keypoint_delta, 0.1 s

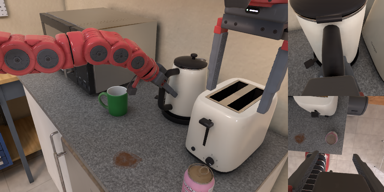R 154 167 304, 0 100 0, 65 0 -76, 80. L 107 373 672, 58 71 40, 57 0 -82, 23. Camera 490, 1 50 86, 100 -3 0

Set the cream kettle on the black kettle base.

R499500499501499501501499501 L499500499489496521516496483
